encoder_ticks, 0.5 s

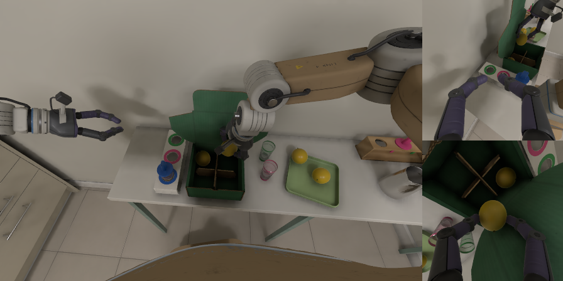R joints 87 16 -103 103 -71 -24 144, 419 -120 1009, 32 7 -94, 82 49 31, 46, tips 0 -31 146, 0 32 147. L joints 48 51 -41 88 -62 16 134, 475 217 1106, 29 -79 -54, -94 -34 -1, 18, tips 0 18 146, 0 -17 147. Torso joints 657. Base. Head -8 54. Camera 89 -8 1516, 58 -8 -81, -14 -99 0
3040,2235,876,3215,1238,1770,3691,46,0,-31,146,0,32,147,2599,2630,1582,3045,1340,2228,3575,18,0,18,146,0,-17,147,657,0,0,2048,1958,2662

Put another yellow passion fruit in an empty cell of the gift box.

3014,2071,780,3013,1211,1819,3671,31,0,-21,144,0,17,144,2599,2630,1581,3043,1340,2229,3574,19,0,18,146,0,-18,147,657,0,0,2048,1959,2662
